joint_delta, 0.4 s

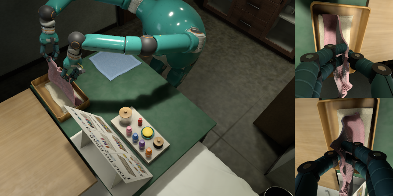R joints 136 61 -97 64 -70 73 33, 703 -217 207, 31 13 -94, -95 6 -31, 0, tips 0 -7 146, 12 3 147, -12 4 148. L joints 139 26 -93 39 -72 77 43, 704 -33 208, 32 -14 -94, 95 2 32, 0, tips 0 8 145, 12 -3 146, -12 -3 147. Torso joints 356. Base. Camera 942 719 1057, -43 -40 -81, -73 68 5

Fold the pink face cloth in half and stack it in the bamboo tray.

R533494514466518567484501t500524487i500482491m500481490 L532490516457520562481500t500479488i500516492m500518490
